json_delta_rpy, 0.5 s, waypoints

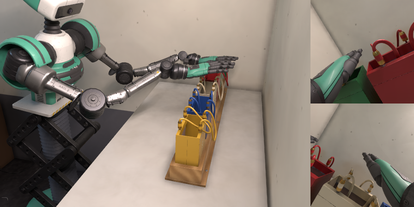R 706 132 199, 65 29 -70, 71 11 70, 29, tips 54 104 74, 27 144 96, 4 153 102, -18 145 97, -40 123 85. L 714 417 139, 67 -8 -74, -74 -10 -67, 30, tips 55 -104 74, 27 -143 97, 4 -154 102, -17 -145 97, -40 -123 85. Base. Camera 798 -1056 641, -26 87 -42, 96 28 -1

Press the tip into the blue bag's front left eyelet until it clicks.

{"right": {"position": {"x": 3.5, "y": -18.9, "z": -1.6}, "rotation": {"roll": -0.2, "pitch": 0.4, "yaw": -3.0}, "thumb": {"thumb_x": 1.0, "thumb_y": 0.2, "thumb_z": -0.1}, "index": {"index_x": 0.1, "index_y": 0.0, "index_z": 0.0}, "middle": {"middle_x": -0.3, "middle_y": 0.0, "middle_z": -0.5}, "ring": {"ring_x": 0.1, "ring_y": 0.2, "ring_z": -0.1}, "little": {"little_x": -0.1, "little_y": 0.2, "little_z": -0.3}}, "left": {"position": {"x": 4.2, "y": -2.5, "z": 3.0}, "rotation": {"roll": -1.2, "pitch": -1.6, "yaw": -0.8}, "index": {"index_x": 0.4, "index_y": -0.4, "index_z": -0.3}, "middle": {"middle_x": 0.1, "middle_y": -0.1, "middle_z": -0.1}, "ring": {"ring_x": 0.1, "ring_y": -0.1, "ring_z": -0.1}, "little": {"little_x": 0.0, "little_y": -0.1, "little_z": -0.1}}, "base": {"forward": 0.0, "left": 0.1, "turn_left": 0.0}}
